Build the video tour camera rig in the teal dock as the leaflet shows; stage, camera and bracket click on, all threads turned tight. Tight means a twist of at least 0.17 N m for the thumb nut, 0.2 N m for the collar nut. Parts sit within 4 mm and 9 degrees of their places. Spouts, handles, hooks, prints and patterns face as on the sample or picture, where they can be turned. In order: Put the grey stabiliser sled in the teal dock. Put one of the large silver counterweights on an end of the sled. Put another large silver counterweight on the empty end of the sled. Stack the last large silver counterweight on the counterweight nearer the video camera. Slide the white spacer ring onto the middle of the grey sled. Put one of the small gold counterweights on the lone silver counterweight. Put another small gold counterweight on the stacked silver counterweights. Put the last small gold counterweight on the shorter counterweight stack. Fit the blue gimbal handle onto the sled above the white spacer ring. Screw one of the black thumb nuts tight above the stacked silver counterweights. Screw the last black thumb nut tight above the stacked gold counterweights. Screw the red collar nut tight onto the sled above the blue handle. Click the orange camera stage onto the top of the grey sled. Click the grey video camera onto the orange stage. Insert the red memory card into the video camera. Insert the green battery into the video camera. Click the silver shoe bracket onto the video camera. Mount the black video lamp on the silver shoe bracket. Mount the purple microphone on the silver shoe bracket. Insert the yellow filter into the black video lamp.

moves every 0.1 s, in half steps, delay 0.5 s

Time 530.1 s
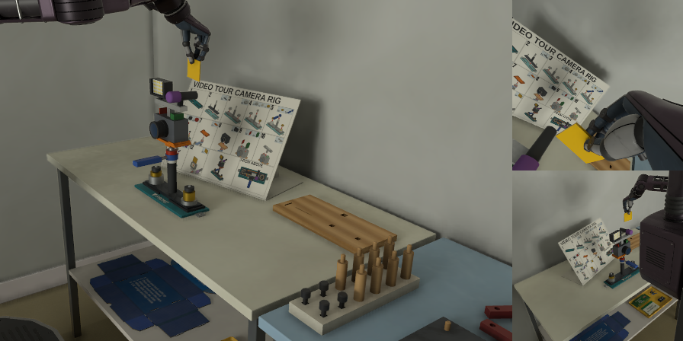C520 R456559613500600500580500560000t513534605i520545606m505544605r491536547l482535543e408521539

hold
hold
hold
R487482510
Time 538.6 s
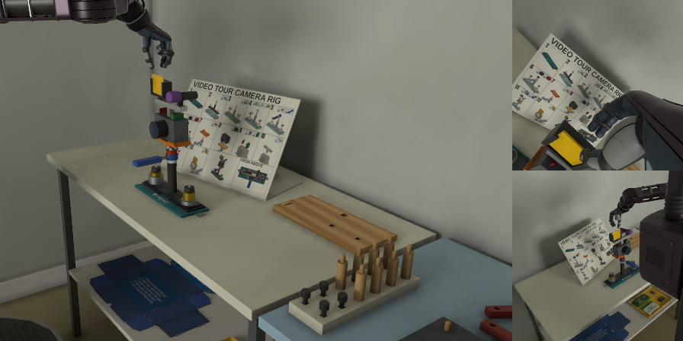C520 R431566633505600498578497563022t513522604i520556605m506556605r492534555l482533550e411521551

hold
hold
hold
hold
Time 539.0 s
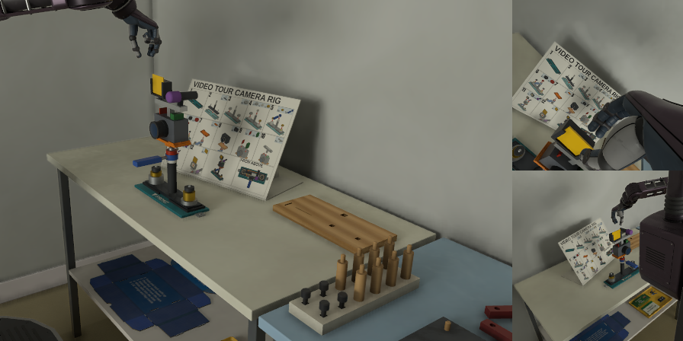C520 R421558630506600498578497563022t513522604i520556605m506556605r492534555l482533550e409513548

R491496501t500498500i500503500m500502500
R487496498t500495500i500505500m500505500e496488498
R485496498t500496500m500504500e495484496
R485496498t500495500i500505500m500505500e495484496
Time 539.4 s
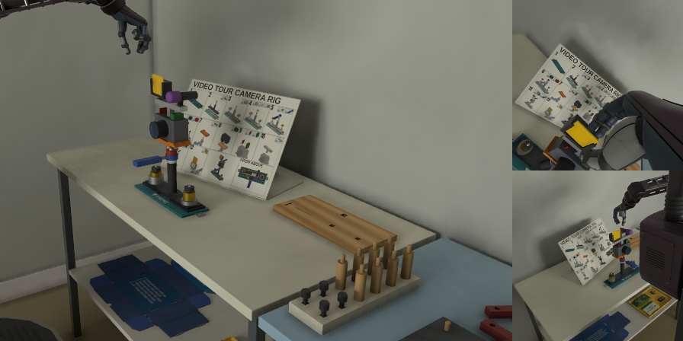C520 R416557628505600497578498563022t513522604i520556605m506556605r492534555l482533550e409511548

R485496498e495486496
R487496498t500495500i500505500m500505500e495486496
R487496498e495486496
R485496498t500495500i500504500m500504500e495486496
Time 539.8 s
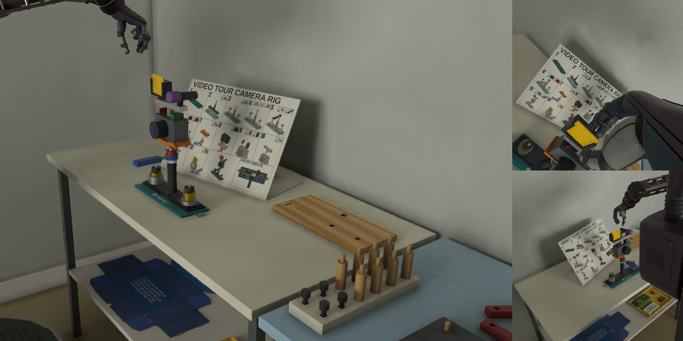C520 R416556628505600497578498563025t513521604i520558605m506558605r492534555l482533550e408510548

R485496498i500503500m500503500e495486496
R485496498t500495500i500505500m500505500e495486496
R485496498e495486499
R486496497t500495500i500505500m500505500e493486497
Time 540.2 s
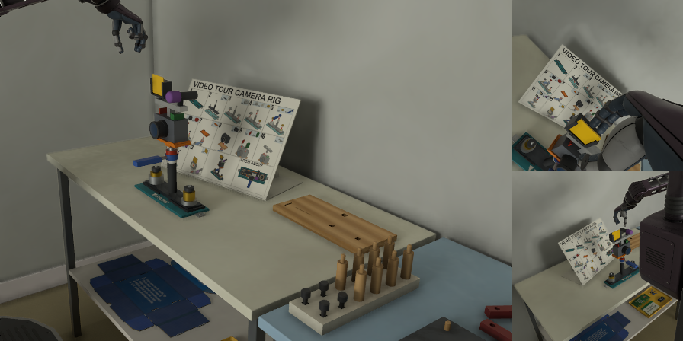C520 R413556627505600497578498563035t513516604i520563605m506563606r492534555l482533550e407507547

R486496497e493486497
R486496497t500495500i500505500m500505500e493486497
R485496498
R486496499
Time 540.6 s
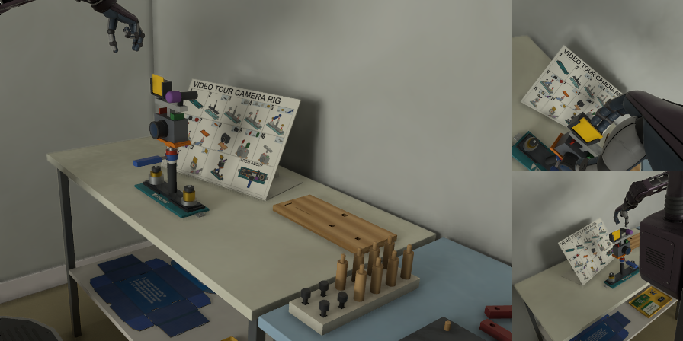C520 R411555627505600497578498563045t512511605i520568605m506568606r492534555l482533550e406504547

R490498499
hold
hold
hold
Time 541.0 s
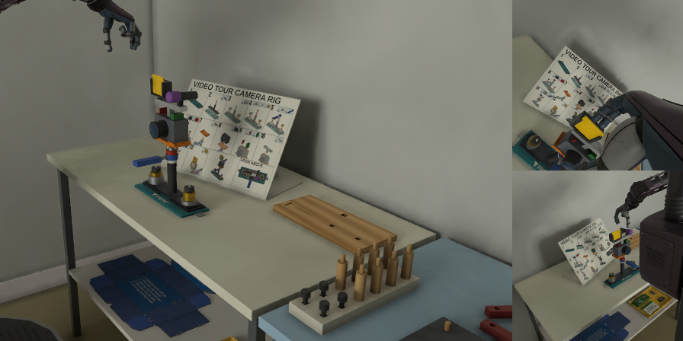C520 R408555626505600497578498563055t512506605i520573606m506573606r492534555l482533550e405501547

hold
hold
hold
hold
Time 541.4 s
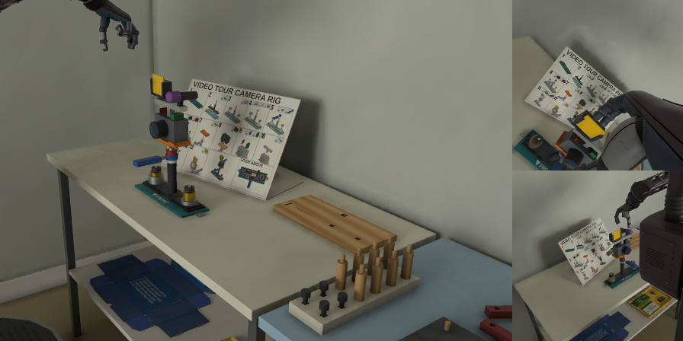C520 R407554625505600497578498563060t512504605i520576606m506576606r492534555l482533550e405500547

hold
hold
hold
hold
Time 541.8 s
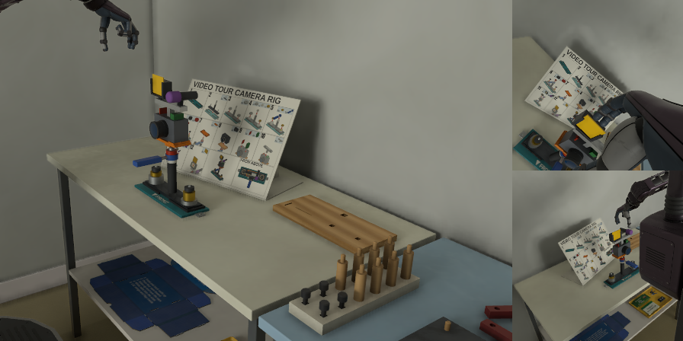C520 R407554625505600497578498563060t512504605i520576606m506576606r492534555l482533550e405500547

hold
hold
hold
hold
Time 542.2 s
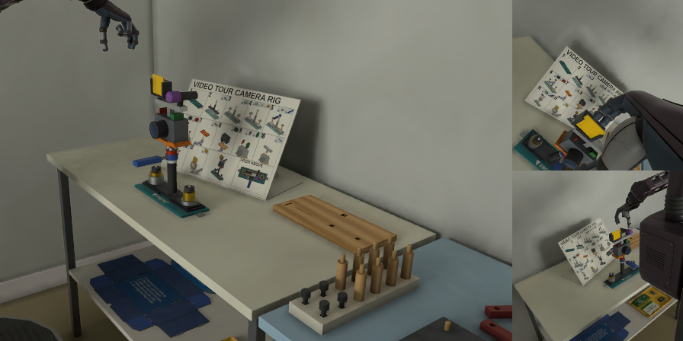C520 R407554625505600497578498563060t512504605i520576606m506576606r492534555l482533550e405500547

done
